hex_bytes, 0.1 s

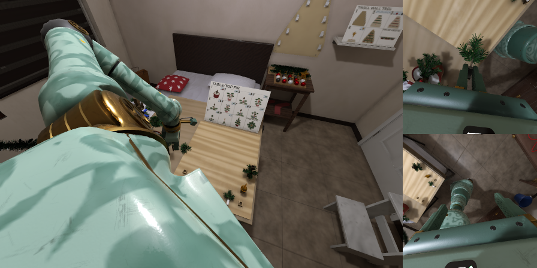R 398 170 -96, 0 100 0, 56 0 -83, 110. L -113 542 405, 0 100 -1, 3 -2 -100, 10. Base. Head 56 49. Camera 819, 0 75 66, 100 0 0

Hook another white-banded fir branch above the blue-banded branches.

80080080080080080000071C7767267FE7FD972FEF800800800800800
